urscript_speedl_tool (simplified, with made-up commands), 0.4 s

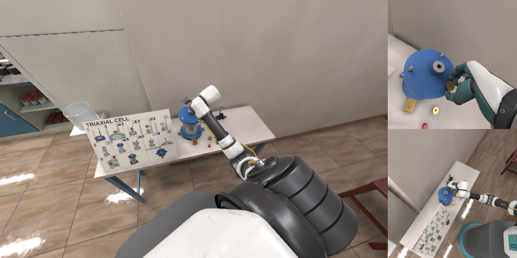R 44 522 555, 1 100 1, -12 -1 99, 31, tips 14 23 124, 23 69 125, 6 68 125, -10 40 65, -22 39 59. Base. Head -35 50. Camera 714, 0 77 64, 100 0 0

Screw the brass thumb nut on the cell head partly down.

speedl(in_tool([0.001, -0.002, -0.003, -0.01, 0.00, -1.39]), a=5)
rq_move(196)
set_thumb([0.001, 0.014, 0.000])
set_index([0.003, -0.003, 0.000])
set_middle([0.000, -0.011, 0.000])
set_ring([0.000, 0.000, 0.004])
set_little([0.001, 0.000, 0.004])
set_base([0.000, 0.000, 0.000])
set_head([0.00, 0.00])
